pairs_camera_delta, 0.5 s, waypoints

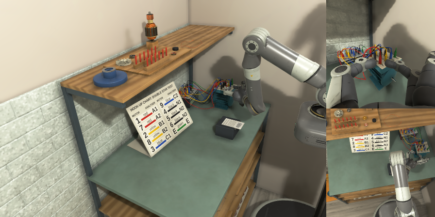R 445 -138 1632, -26 -46 85, 96 -18 20, 20, tips 0 -23 158, 30 125 157, 0 21 160, -30 124 158. Base. Camera 910, -6 -87 -49

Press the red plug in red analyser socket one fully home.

position x=+4 y=+5 z=-13 rotation rx=+0.1 ry=+0.2 rz=-0.2 grip=-1 thumb thumb_x=+0 thumb_y=+0 thumb_z=+0 middle middle_x=+0 middle_y=+1 middle_z=+0 ring ring_x=+0 ring_y=+1 ring_z=-1 | base forward=+0 left=+0 turn_left=+0.0
